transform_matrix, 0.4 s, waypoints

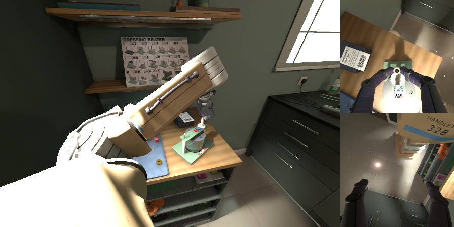R 256 -203 426, 0 0 -100, 0 100 0, 126, tips 0 -74 146, 0 74 147. L 532 501 185, 34 8 -94, 21 -98 -1, 10, tips 0 13 145, 0 -14 146. Base. Head 61 31. Camera 63 79 567, 42 75 -52, 87 -49 0
right matrix: -1.000 0.001 -0.002 0.256 0.001 1.000 -0.001 -0.203 0.002 -0.001 -1.000 0.426; gripper: 0.126; thumb: 0.000 -0.074 0.146; index: 0.000 0.074 0.147
left matrix: 0.917 0.213 0.337 0.532 0.196 -0.977 0.085 0.501 0.347 -0.012 -0.938 0.185; gripper: 0.010; thumb: 0.000 0.013 0.145; index: 0.000 -0.014 0.146
base: 0.000 0.000 0.000
head: 1.060 0.543

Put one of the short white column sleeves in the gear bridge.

right matrix: -1.000 0.001 -0.001 0.255 0.001 1.000 0.000 -0.203 0.001 0.000 -1.000 0.426
left matrix: 0.916 0.214 0.339 0.533 0.197 -0.977 0.085 0.501 0.349 -0.011 -0.937 0.177; gripper: 0.000; thumb: 0.000 0.004 0.141; index: 0.000 0.001 0.140
head: 1.060 0.540
